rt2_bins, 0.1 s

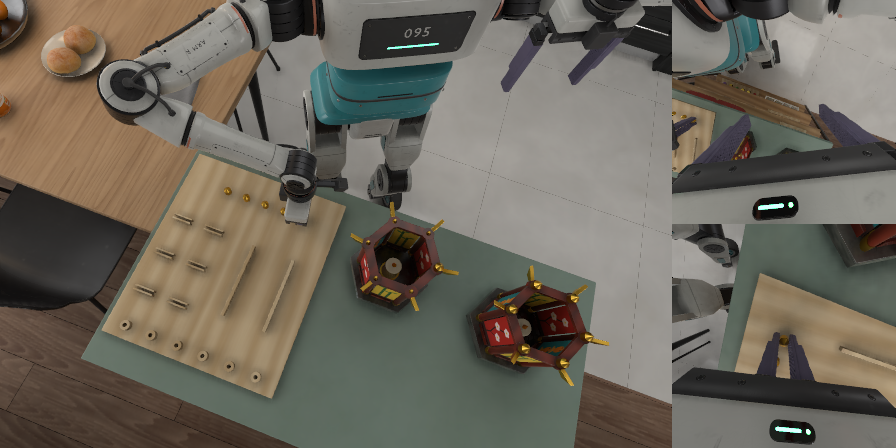R 331 -242 850, 0 0 -100, 95 -30 0, 17. L 242 236 1183, 0 0 -100, 0 100 0, 128. Base. Camera 674 -260 1772, -32 10 -94, 16 99 5

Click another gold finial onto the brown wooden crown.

0 128 128 142 128 128 122 255 128 128 128 128 128 128 0 128 128 128
